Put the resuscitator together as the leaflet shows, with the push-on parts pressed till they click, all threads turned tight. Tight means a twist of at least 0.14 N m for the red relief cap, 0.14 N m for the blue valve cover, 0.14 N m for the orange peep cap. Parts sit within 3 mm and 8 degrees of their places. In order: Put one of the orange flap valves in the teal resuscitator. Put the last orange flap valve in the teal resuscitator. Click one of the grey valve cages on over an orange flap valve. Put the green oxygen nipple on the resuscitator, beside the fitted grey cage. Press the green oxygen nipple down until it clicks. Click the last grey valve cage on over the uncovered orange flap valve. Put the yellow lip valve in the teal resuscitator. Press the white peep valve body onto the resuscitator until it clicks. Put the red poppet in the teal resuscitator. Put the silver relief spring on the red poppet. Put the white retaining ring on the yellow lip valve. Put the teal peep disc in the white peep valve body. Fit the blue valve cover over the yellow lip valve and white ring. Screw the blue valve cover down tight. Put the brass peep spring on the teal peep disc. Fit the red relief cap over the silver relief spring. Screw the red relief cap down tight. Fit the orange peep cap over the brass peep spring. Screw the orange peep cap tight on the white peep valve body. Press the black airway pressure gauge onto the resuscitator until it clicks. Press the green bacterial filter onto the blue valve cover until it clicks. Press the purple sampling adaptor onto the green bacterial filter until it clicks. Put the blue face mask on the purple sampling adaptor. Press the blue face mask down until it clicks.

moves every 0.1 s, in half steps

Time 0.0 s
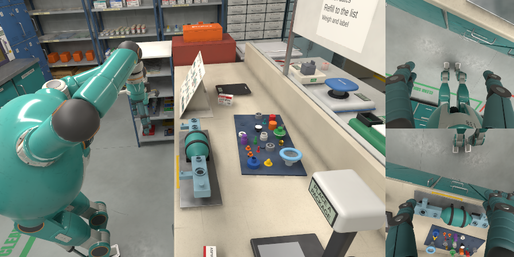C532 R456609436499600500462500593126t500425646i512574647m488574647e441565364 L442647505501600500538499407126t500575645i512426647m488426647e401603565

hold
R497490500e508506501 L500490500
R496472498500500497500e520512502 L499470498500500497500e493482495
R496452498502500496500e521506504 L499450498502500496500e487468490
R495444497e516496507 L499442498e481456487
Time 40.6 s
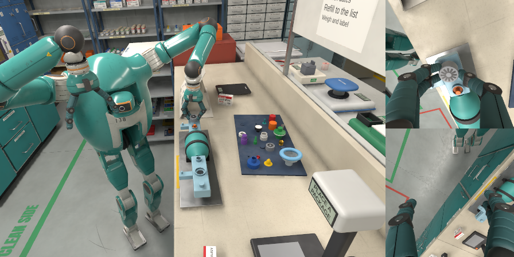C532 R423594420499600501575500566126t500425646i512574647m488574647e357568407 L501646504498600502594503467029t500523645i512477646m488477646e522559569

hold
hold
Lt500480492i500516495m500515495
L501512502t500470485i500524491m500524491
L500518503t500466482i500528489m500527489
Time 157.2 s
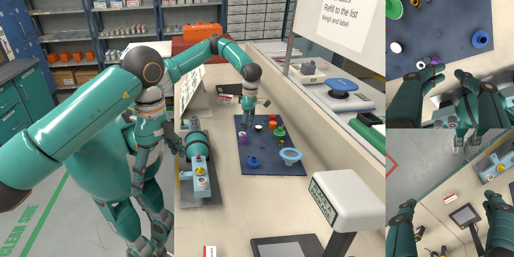C532 R484594355499600500550500587126t500425646i512574647m488574647e426568322 L560640472500600500458500409017t500517645i512484647m488483647e529572539

L588516563502512499500
L586514561500512500500
L586514561500512500500
L586516561500512497500
L586518561500512497500e513512487
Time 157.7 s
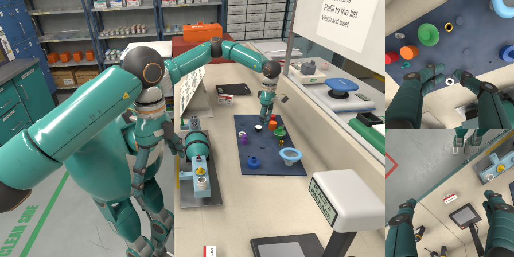C532 R484594355499600500550500587126t500425646i512574647m488574647e426569322 L583644490500600500448500414017t500517645i512484647m488483647e529576540

L586520561500512500500e518512478
L586520561500514500500
L584520558500512497500
L574522553500510497500
L562522545502508499500
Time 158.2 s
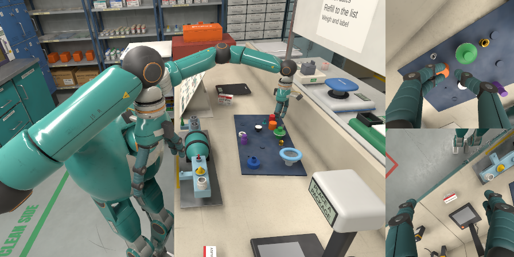C532 R484594355499600500550500587126t500425646i512574647m488574647e426569321 L604650506500600500440500420017t500517645i512484647m488483647e536582532

L544518531502506499500
L529514520500504500500
L516510510
L508508506502502499500
L503504503
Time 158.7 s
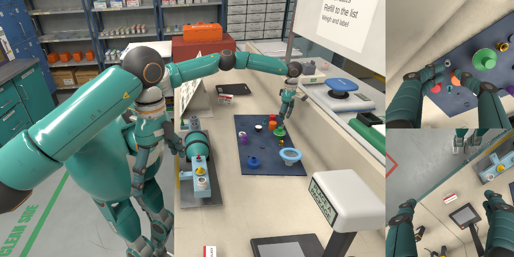C532 R484594355499600500550500587126t500425646i512574647m488574647e426569321 L611653511499600500437500422017t500517645i512484647m488483647e539587526

L501504502
hold
hold
hold
L500512500497500500500
L501526502
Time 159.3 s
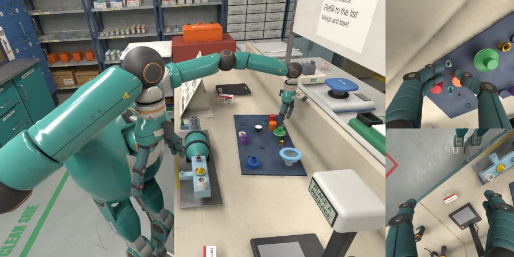C532 R484594355499600500550500587126t500425646i512574647m488574647e426569321 L612654511500600500436500423017t500517645i512484647m488483647e539588526

L501540502
L503546500t500496500i500505500m500504500
L500544500i500506500m500505500
L500532500t500496500m500505500
L500516500t500496500i500506500m500505500
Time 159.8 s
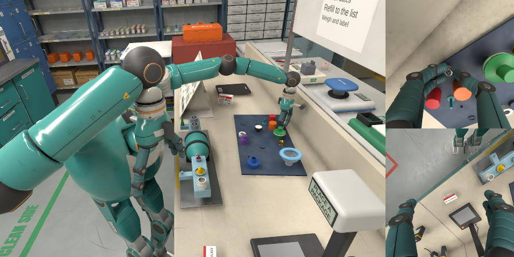C532 R484594355499600500550500587126t500425646i512574647m488574647e426569321 L612664512500600500436500423010t500514645i512488647m488487647e540593525

Lt500496500i500506500m500505500
L500502500t500499500i500501499m500501500
Lt500497498i500503498m500502498
Lt500494497i500504497m500503498
Li500504498
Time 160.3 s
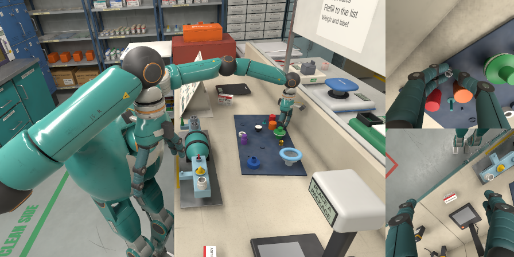C532 R484594355499600500550500587126t500425646i512574647m488574647e426569321 L612666512500600499436500423005t500512645i512491646m488490646e540593525

Li500504499
Lm500503499
L500498500
L500484500i500505498
L497468497
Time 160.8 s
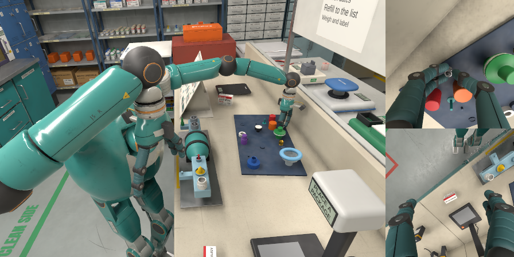C532 R484594355499600500550500587126t500425646i512574647m488574647e426569321 L612664512500600500436500423005t500512645i512490647m488490646e540593525

L484448487
L464438475503500500500
L440444458
L423458444e469450544
L417466439
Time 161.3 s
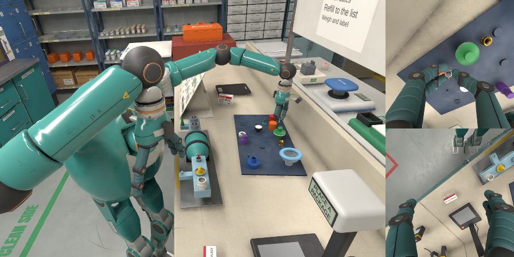C532 R484594355499600500550500587126t500425646i512574647m488574647e426569321 L603652504500600501436501423005t500512645i512491647m488490646e534581535

L415470438
L412476437
L412476437
L414476436
L414478436
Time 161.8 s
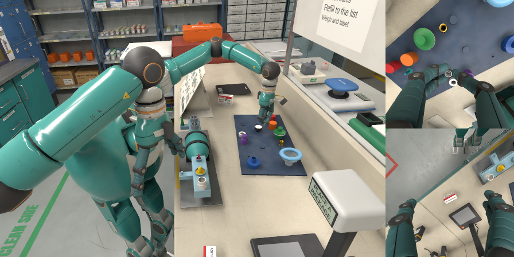C532 R484594355499600500550500587126t500425646i512574647m488574647e426569321 L580644487501600501436501423005t500512645i512491647m488490646e529575541

L413480434
L413480434
L414482436e505482483
L413482434
L413484434498498501500
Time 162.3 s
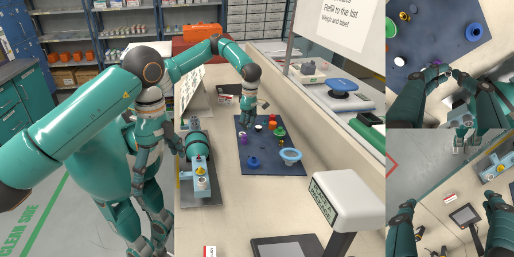C532 R484594355499600500550500587126t500425646i512574647m488574647e426568322 L555639468501600500436501423005t500512645i512491647m488490646e530571537

L412488437
L412484437
L414484436500500500500e520480442
L413488434e520476432
L413490434
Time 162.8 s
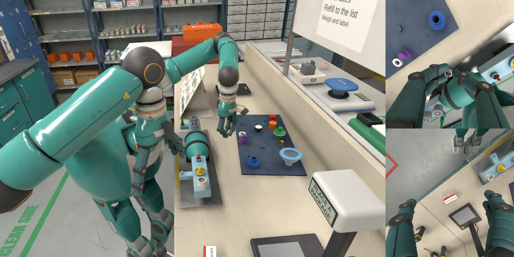C532 R484594355499600501550500587126t500425646i512574647m488574647e426569321 L531635450500600501437501422005t500512645i512491647m488490646e535567523

L414488436
L414494439
L422496442
L434498451
L452502464e498488444
